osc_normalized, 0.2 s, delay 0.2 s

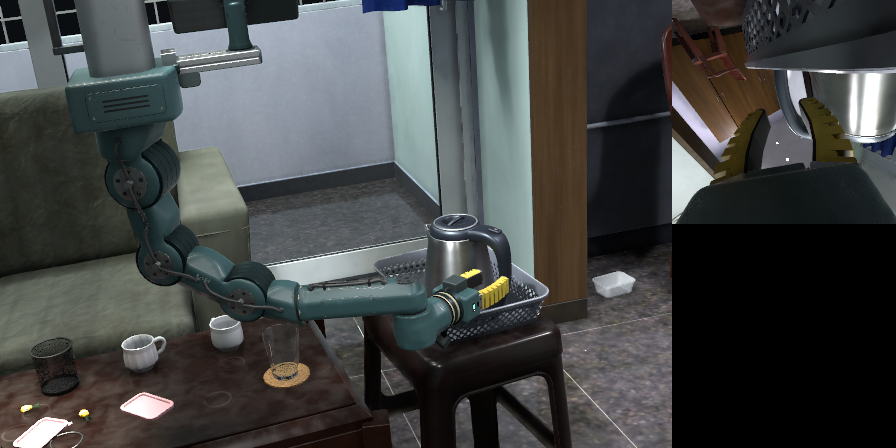R 613 -44 675, 83 56 0, -56 83 0, 42. Base. Camera 89 -1492 1396, 15 92 -35, 97 -20 -10

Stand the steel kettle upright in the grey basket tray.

[0.082, 0.064, 0.003, 0.000, 0.000, 0.000, 0.11, 0.000, 0.000, 0.000]
